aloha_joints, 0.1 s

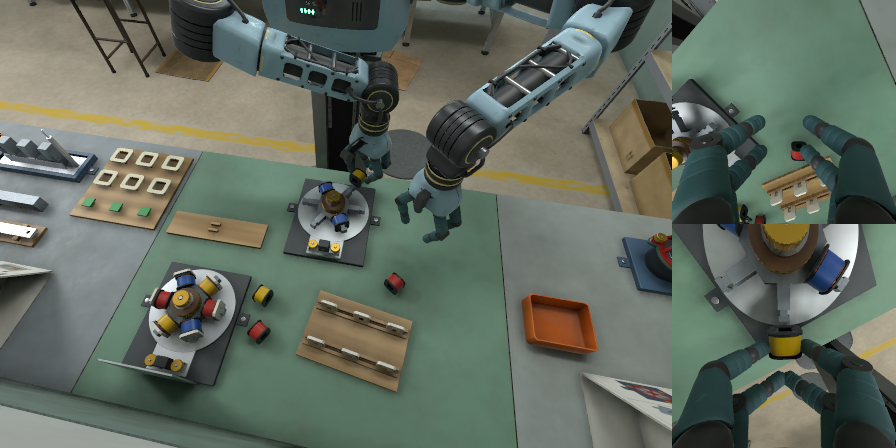R joints 92 -9 -107 89 93 -74 -142, 321 120 61, -2 -4 -100, -49 -87 4, 27, tips 18 -20 130, 19 23 131, -19 6 127, -19 -5 126. L joints 104 54 -114 102 96 -77 -82, 478 249 116, 0 0 -100, 62 78 0, 38, tips 19 27 131, 19 -27 131, -19 -27 131, -19 27 131. Torso joints 685. Base. Camera 839 146 647, -52 -10 -85, -19 98 0
[1.815, 0.935, -1.981, 1.785, 1.667, -1.339, -1.431, 0.34, 0.019, 0.027, 0.131, 0.019, -0.027, 0.131, -0.019, -0.027, 0.131, -0.019, 0.027, 0.131, 1.599, -0.165, -1.872, 1.560, 1.625, -1.298, -2.487, 0.24, 0.018, -0.020, 0.130, 0.019, 0.023, 0.131, -0.019, 0.006, 0.127, -0.019, -0.005, 0.126, 0.685, 0.000, 0.000, 0.000]

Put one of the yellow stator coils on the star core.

[1.799, 0.938, -1.969, 1.785, 1.658, -1.340, -1.431, 0.34, 0.019, 0.027, 0.132, 0.019, -0.027, 0.131, -0.019, -0.027, 0.131, -0.019, 0.027, 0.131, 1.561, -0.171, -1.903, 1.544, 1.587, -1.268, -2.483, 0.11, 0.018, 0.002, 0.120, 0.019, -0.014, 0.113, -0.019, -0.014, 0.115, -0.019, 0.015, 0.114, 0.688, 0.000, 0.000, 0.000]
